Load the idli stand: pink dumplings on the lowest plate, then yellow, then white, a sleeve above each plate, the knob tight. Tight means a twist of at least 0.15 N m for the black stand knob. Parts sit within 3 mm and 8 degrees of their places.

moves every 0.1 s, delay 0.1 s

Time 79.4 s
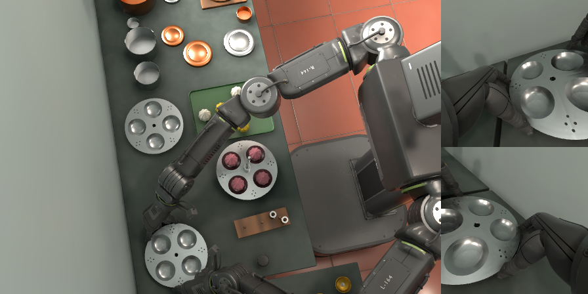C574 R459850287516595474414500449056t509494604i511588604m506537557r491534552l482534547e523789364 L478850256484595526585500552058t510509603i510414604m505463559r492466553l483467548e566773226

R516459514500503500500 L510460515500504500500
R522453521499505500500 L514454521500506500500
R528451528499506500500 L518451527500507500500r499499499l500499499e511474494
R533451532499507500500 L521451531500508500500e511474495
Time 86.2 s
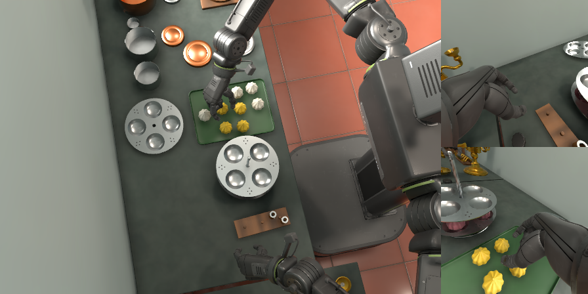C574 R502837369531588464424500435026t512512605i512566606m506536563r492534555l482533550e550771453 L515821273491588546598500520017t513481604i513440605m505463562r491467556l482467550e600765211

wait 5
R500500499 L501500499
hold
hold
R501500499 L501500499
hold
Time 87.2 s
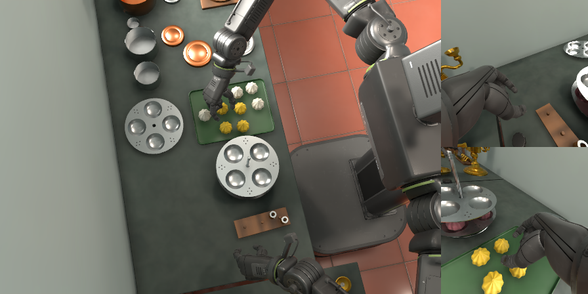C574 R502837369531588464424500435026t512512605i512566606m506536563r492534555l482533550e550771453 L515821273491588546598500520017t513481604i513440605m505463562r491467556l482467550e600765211

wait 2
R502502492
R502506484
R502514480500499500500
R502520481
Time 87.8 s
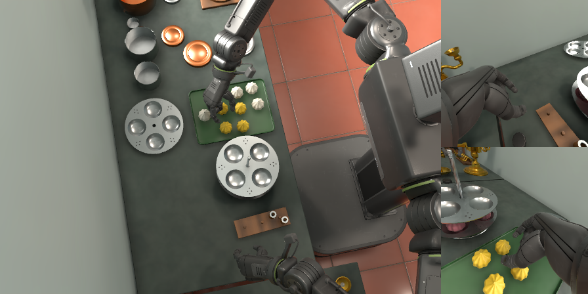C574 R502838366531588464424500435026t512512605i512566606m506536563r492534555l482533550e547771451 L515821273491588546598500520017t513481604i513440605m505463562r491467556l482467550e600765211

R502525487
R502524494
R502518498
hold
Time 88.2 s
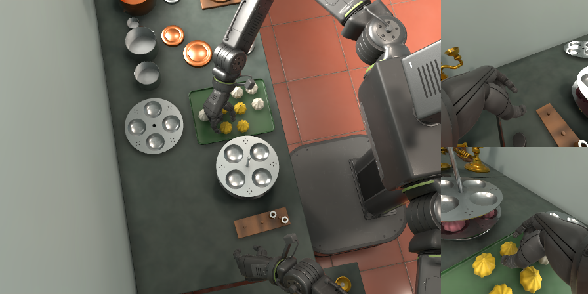C574 R502846362531588465425500434026t512512605i512566606m506536563r492534555l482533550e543774448 L515821272491588546598500520017t513481604i513440605m505463562r491467556l482467550e600765211

R501503500
Rt500503500i500497500
Rt500505500i500495500
Rt500505500i500494500
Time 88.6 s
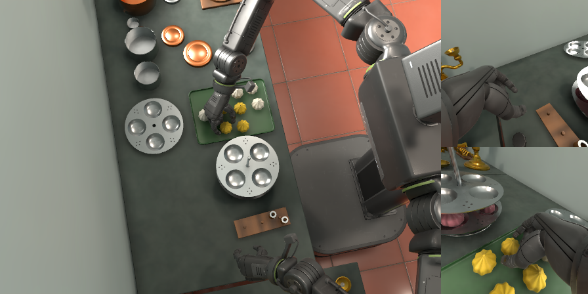C574 R502847362531588465425500434026t512513605i512566606m506536563r492534555l482533550e543774447 L515821273491588546598500520017t513481604i513440605m505463562r491467556l482467550e600765211

Rt500505500i500494500
Rt500505500i500494500
Rt500501500i500498500
Rt500504499i501494499m500500498r500500499l500500499
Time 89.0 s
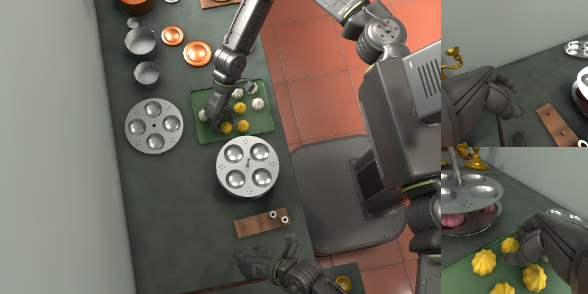C574 R502847362531588465425500434018t513518605i512560606m506536563r492534555l482533550e543774447 L515821272491588546598500520017t513481604i513440605m505463562r491467556l482467550e600765211

Rr500500498l500500498
R501497500t501507499i501493499m500500497r500500497
R501487499l500500498
R500473496500498500500m500500498r500500498
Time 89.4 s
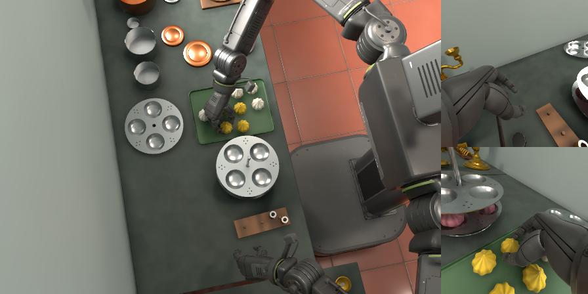C574 R502846362531588465425500434016t513518605i513558606m506536560r492534553l482533548e543774447 L515821273491588546598500520017t513481604i513440605m505463562r491467556l482467550e600765211

R500456488500494500500t500506499m500500498r500501498l500501498
R500445478500490500500
R501442464500487500500
R504447451500486500500e473480472
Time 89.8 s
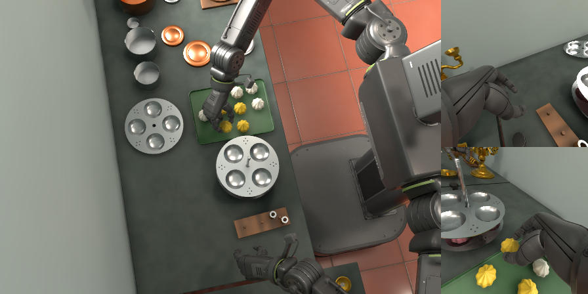C574 R502831356534588467431500428015t513519605i513558606m506536558r492535551l482534546e542769446 L515821273491588546598500520017t513481604i513440605m505463562r491467556l482467550e600765211

R507458440500485500500e466481462
R511469433500485500500e462484452
R514483429500485500500e462490446
R516495430499486500500e465495443
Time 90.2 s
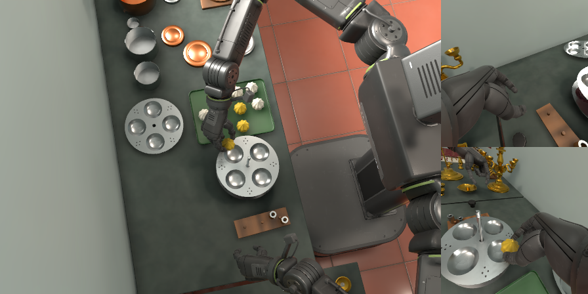C574 R504820336539588474444501417015t512519605i513557606m506536558r492535551l482534546e530764433 L515821272491588546598500520017t513481604i513440605m505463562r491467556l482467550e600765211

R514510444499490500500e473504452
R511519461499494500500
R507518479
hold
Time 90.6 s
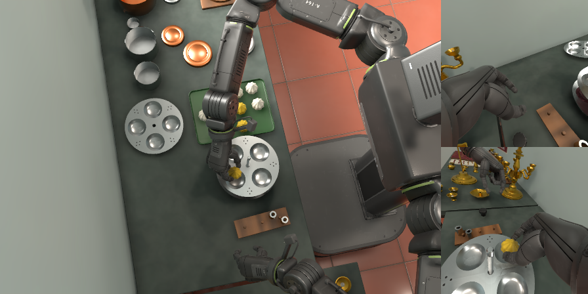C574 R508824321542588478452501412015t513519605i513557606m506536558r492535551l482534546e523765420 L515821272491588546598500520017t513481604i513440605m505463562r491467556l482467550e600765211

hold
hold
hold
hold
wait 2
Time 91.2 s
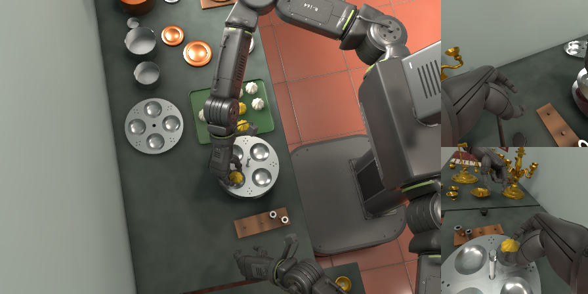C574 R508825320541588477452500412015t513519605i513557606m506536558r492535551l482534546e522766419 L515821272491588546598500520017t513481604i513440605m505463562r491467556l482467550e600765211

R500499501
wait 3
R501503501498500501500
R501506502497500502500t502505499
R502511501497499502500
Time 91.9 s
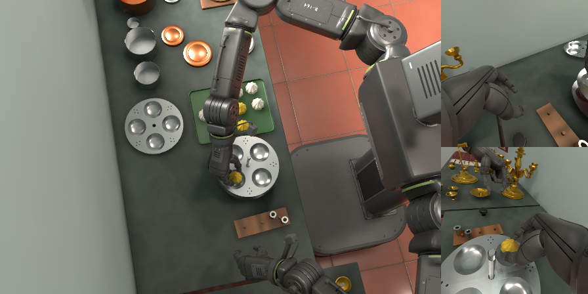C574 R508826320541588476452499412014t513520604i513557606m506536558r492535551l482534546e523767419 L515821272491588546598500520017t513481604i513440605m505463562r491467556l482467550e600765211

R502514500498498501500
R504512498499495500500
R506507496500492500500
R508502495500490500500
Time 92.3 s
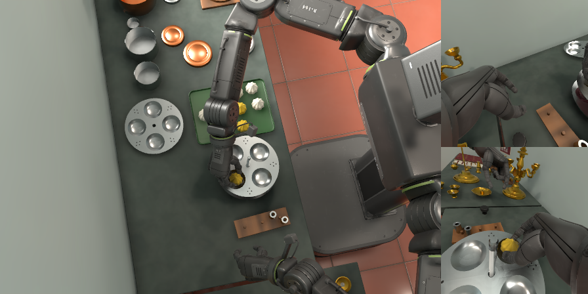C574 R509830319541588477456497410014t514520604i513557606m506536558r492535551l482534546e522771419 L515821272491588546598500520017t513481604i513440605m505463562r491467556l482467550e600765211

R509500495500490501500t499504499
R508499496500491500500
R507499497500493500500
R505500499500495500500
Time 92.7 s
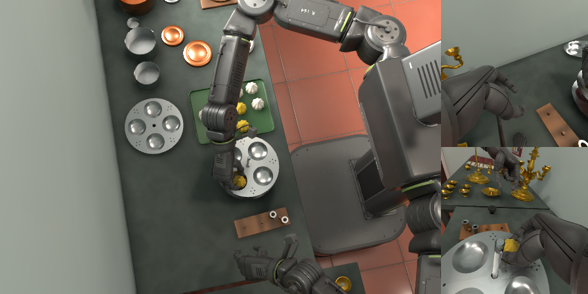C574 R511830318543588481465497406014t513520604i513557606m506536558r492535551l482534546e521773417 L515821272491588546598500520017t513481604i513440605m505463562r491467556l482467550e600765211

hold
hold
hold
hold
R499499502499500500500
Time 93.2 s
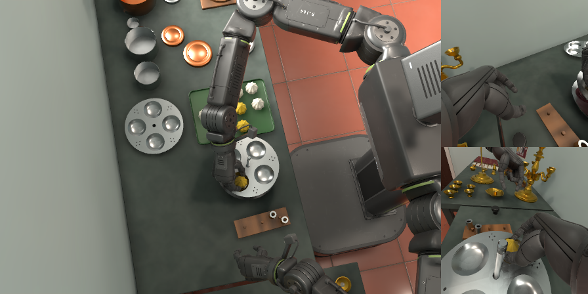C574 R511830318544588482467497405014t513520604i513557606m506536558r492535551l482534546e521774416 L515821272491588546598500520017t513481604i513440605m505463562r491467556l482467550e600765211

R497499503
R496499504498500500500
R495500504498500501500
R495500504498500501500
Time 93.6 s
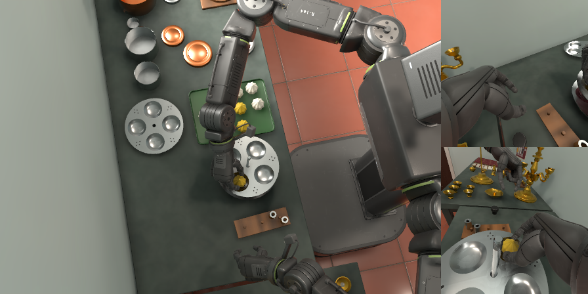C574 R510830319544588481467495406014t513520604i513557606m506536558r492535551l482534546e522775417 L515821272491588546598500520017t513481604i513440605m505463562r491467556l482467550e600765211

R495499504
hold
hold
hold
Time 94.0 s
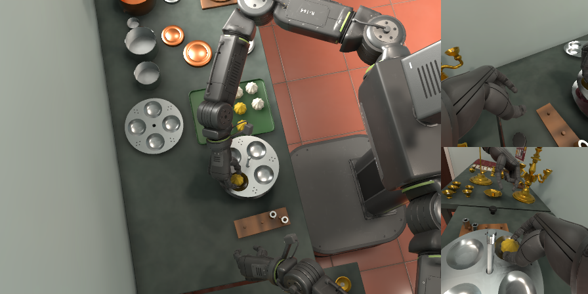C574 R509830319543588480468494406014t513520604i513557606m506536558r492535551l482534546e522776418 L515821272491588546598500520017t513481604i513440605m505463562r491467556l482467550e600765211

hold
R503500500499500500500
R505499498
R505499498
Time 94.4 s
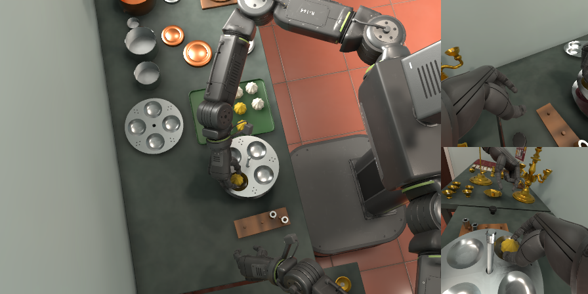C574 R509830319543588479468494406014t513520604i513557606m506536558r492535551l482534546e522776418 L515821272491588546598500520017t513481604i513440605m505463562r491467556l482467550e600765211

R504499499t500503500i500496499
Rt500501500i500499500
Rt500499500i500501500
Ri500502500
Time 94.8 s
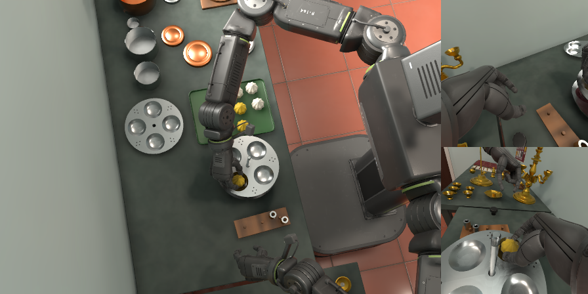C574 R510830319543588479468493406016t513519605i513558606m506536558r492535551l482534546e522776418 L515821272491588546598500520017t513481604i513440605m505463562r491467556l482467550e600765211

Rt500498500i500502500
Rt500498500i500503500
Rt500498500
Rt500499500i500503500m500500502r500500502l500500501
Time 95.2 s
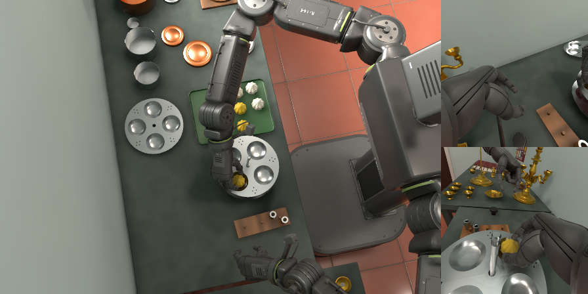C574 R510830319543588479468493406020t513516604i513561606m506536558r492535551l482534546e522776418 L515821272491588546598500520017t513481604i513440605m505463562r491467556l482467550e600765211

R501498501m500500503l500499502
R499489503500501500500t500496500i500505500m500500503l501499502e500492501
R496479509500502500500m500500503r500500502l501499502e503486509
R492477528501506500500e510484524
R489481547502510499500r500500502l500500501e519487540
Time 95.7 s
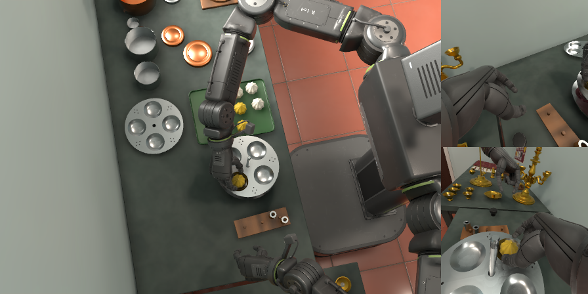C574 R509826320543588479466494406025t513513604i513566606m506536562r492534554l482533549e523772421 L515821272491588546598500520017t513481604i513440605m505463562r491467556l482467550e600765211

R492491564502513499500t500499500l500500501e530491551
R498500572502514499500r500499501e537496556
R506509575502514499500e545501558
R511514574503514499500e549503555
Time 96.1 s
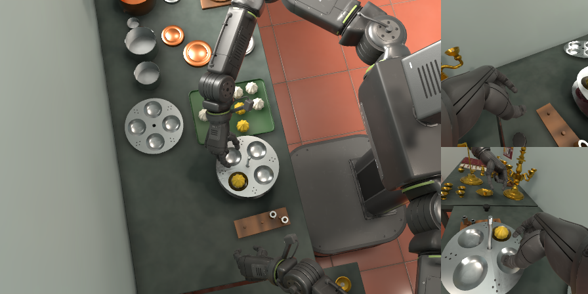C574 R506824340540588475453496412026t513512604i513566606m506536562r492534555l482533550e534770439 L515821272491588546598500520017t513481604i513440605m505463562r491467556l482467550e600765211

R515519573503515498500e553505551
R516524568503514498500e553507544
R515528555502510499500e542508531
R511529538501506499500
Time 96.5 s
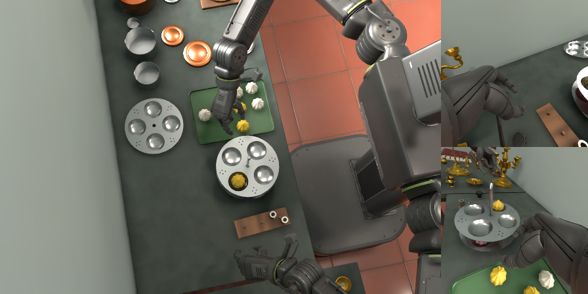C574 R510830362537588471440499420026t512512604i513566606m506536562r492533555l482533550e551772453 L515821273491588546598500520017t513481604i513440605m505463562r491467556l482467550e600765211

R507522521
hold
R502505504501500500500
hold
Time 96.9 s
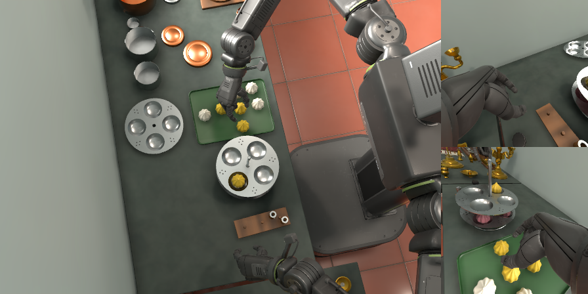C574 R512837369536588470437499423026t512512604i513566606m506536562r492533555l482533550e554774456 L515821273491588546598500520017t513481604i513440605m505463562r491467556l482467550e600765211

hold
R501499500
R502501495
R504503487
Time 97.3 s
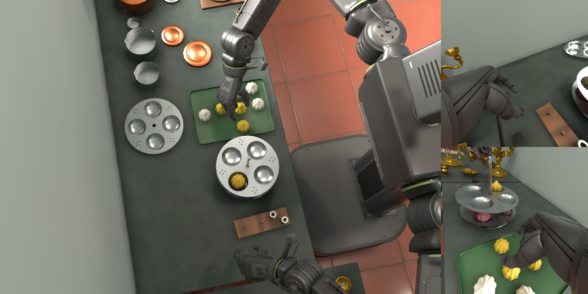C574 R513837369536588470437500423026t512512604i513566606m506536562r492533555l482533550e554774456 L515821273491588546598500520017t513481604i513440605m505463562r491467556l482467550e600765211

R506510482
R506517481
R505523485
R503525492
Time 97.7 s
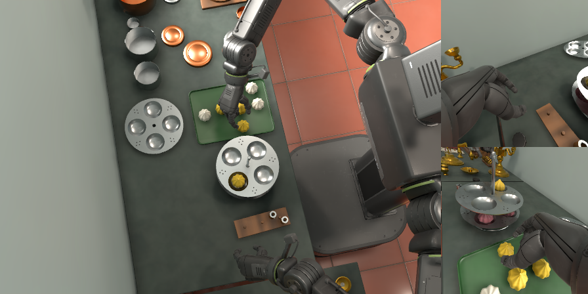C574 R514841364536588470437500422026t512512604i513566606m506536562r492533555l482533550e551774454 L515821272491588546598500520017t513481604i513440605m505463562r491467556l482467550e600765211

R502521496
R501513499
hold
hold
